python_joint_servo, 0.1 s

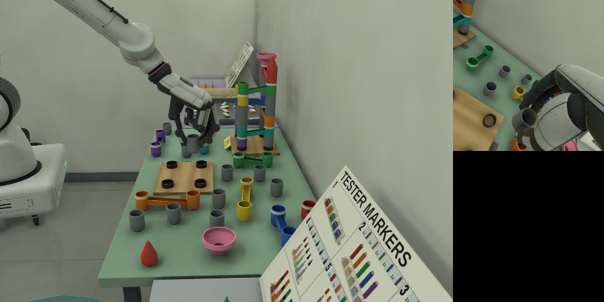R joints 0 -4 134 -35 20 35, 546 -10 180, -1 0 -100, 97 -24 -1, 28, tips 22 40 176, 34 90 178, 9 90 177, -15 61 80, -32 60 72. Torso joints 528. Base. Camera 359 -988 556, 26 89 -38, 96 -28 0
arm.servo_j([-0.004, -0.074, 2.335, -0.610, 0.349, 0.612])
arm.gripper.move(0.028)
arm.move_thumb(0.022, 0.040, 0.176)
arm.move_index(0.034, 0.090, 0.178)
arm.move_middle(0.009, 0.090, 0.177)
arm.move_ring(-0.015, 0.061, 0.080)
arm.move_little(-0.032, 0.060, 0.072)
torso.move(0.528)
base.move(0.000, 0.000, 0.000)

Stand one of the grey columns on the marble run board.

arm.servo_j([0.026, -0.048, 2.343, -0.343, 0.250, 0.295])
arm.gripper.move(0.014)
arm.move_thumb(0.023, 0.055, 0.173)
arm.move_index(0.033, 0.083, 0.175)
arm.move_middle(0.009, 0.083, 0.175)
arm.move_ring(-0.015, 0.061, 0.079)
arm.move_little(-0.031, 0.060, 0.072)
